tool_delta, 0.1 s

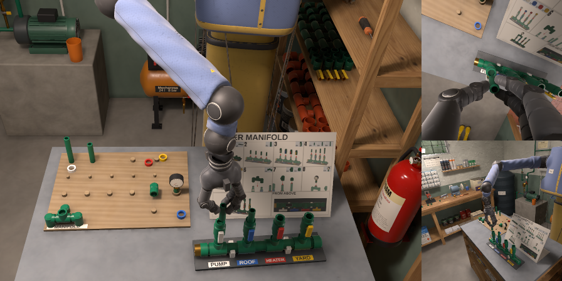R 80 1017 832, 8 100 3, 93 -8 36, 8, tips 0 -15 176, 15 15 177, -15 16 178. Base. Camera 2092, 3 68 73, 100 -5 0

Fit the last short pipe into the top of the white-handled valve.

R502500503500500500492t500504498i500497499m500496499 B500500500
